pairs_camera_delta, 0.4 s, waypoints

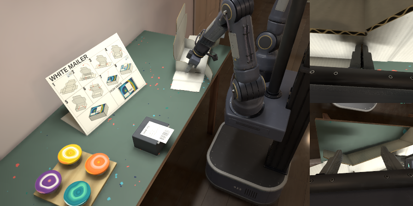R 382 -382 1471, -12 92 37, -27 33 -91, 80. L 177 -181 1420, -35 58 74, -30 68 -67, 3. Base. Camera 872, -9 -73 -68

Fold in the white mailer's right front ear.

R: position x=-1 y=+10 z=+14 rotation rx=-0.3 ry=-0.2 rz=-0.6 | L: position x=+1 y=+8 z=+5 rotation rx=-0.5 ry=+0.5 rz=-0.5 grip=+1
